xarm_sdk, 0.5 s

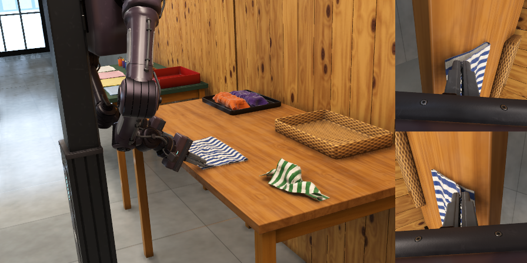R 245 -124 24, 84 0 -54, -54 0 -84, 2. L 243 127 24, 84 0 -54, 54 0 84, 2. Base. Camera -297 -1459 588, 35 88 -30, 92 -39 -6
right.set_servo_cartesian([244.7, -123.7, 23.6, -122.4, 0.0, -89.9])
right.set_gripper_position(14)
left.set_servo_cartesian([243.2, 127.3, 23.8, 122.4, 0.0, 89.8])
left.set_gripper_position(14)
base.move(0.0, 0.0, 0.0)

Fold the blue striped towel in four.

right.set_servo_cartesian([243.9, -123.5, 21.7, -122.0, -0.1, -89.9])
right.set_gripper_position(76)
left.set_servo_cartesian([242.4, 126.3, 21.8, 121.8, 0.2, 89.9])
left.set_gripper_position(76)
